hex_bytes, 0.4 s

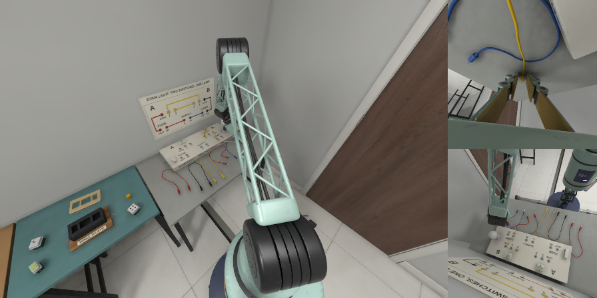R 184 802 935, 59 81 -4, 7 0 100, 26. Base. Camera 1631, 0 69 72, 100 0 0

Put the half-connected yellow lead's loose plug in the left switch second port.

8087FF8038047F2806FFE800800800
